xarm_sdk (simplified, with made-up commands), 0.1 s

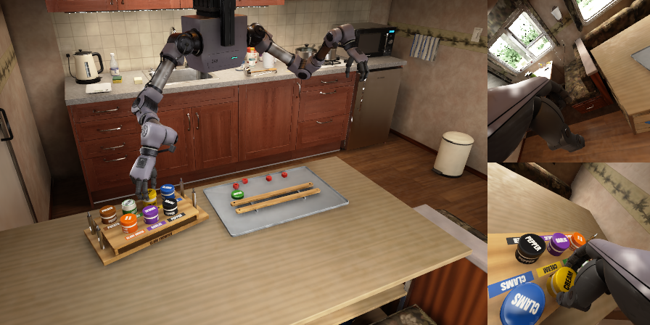R 466 -641 943, -3 3 -100, 57 -82 -4, 46, tips 14 16 124, 23 77 125, 5 77 125, -12 43 56, -28 41 51. L 539 459 1214, 0 0 -100, -100 -1 0, 66, tips 15 -6 125, 24 -88 125, 5 -87 126, -11 -40 66, -27 -38 59. Base. Camera 1541 -1065 1673, -68 56 -48, 63 78 1
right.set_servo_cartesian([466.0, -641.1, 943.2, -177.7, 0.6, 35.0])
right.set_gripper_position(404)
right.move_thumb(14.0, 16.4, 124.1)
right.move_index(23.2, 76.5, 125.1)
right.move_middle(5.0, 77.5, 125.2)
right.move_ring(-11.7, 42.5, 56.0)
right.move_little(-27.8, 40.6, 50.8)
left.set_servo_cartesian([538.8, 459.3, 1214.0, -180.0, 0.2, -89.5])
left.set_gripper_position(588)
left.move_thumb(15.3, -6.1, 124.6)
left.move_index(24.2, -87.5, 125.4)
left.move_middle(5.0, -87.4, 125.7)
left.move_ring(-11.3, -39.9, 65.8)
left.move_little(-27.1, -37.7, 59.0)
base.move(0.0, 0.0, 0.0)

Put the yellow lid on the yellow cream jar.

right.set_servo_cartesian([466.7, -642.1, 941.8, -179.6, 0.4, 35.0])
right.set_gripper_position(271)
right.move_thumb(18.0, 45.4, 117.1)
right.move_index(22.2, 61.5, 123.1)
right.move_middle(5.0, 62.0, 121.1)
right.move_ring(-11.6, 42.5, 55.9)
right.move_little(-27.6, 40.3, 50.7)
left.set_servo_cartesian([538.9, 459.2, 1214.1, -180.0, 0.3, -89.4])
left.move_thumb(15.3, -5.9, 124.4)
left.move_index(24.5, -88.1, 125.4)
left.move_middle(5.0, -87.5, 124.9)
left.move_ring(-11.6, -40.0, 65.0)
left.move_little(-27.1, -37.8, 59.1)
base.move(0.1, 0.0, 0.0)
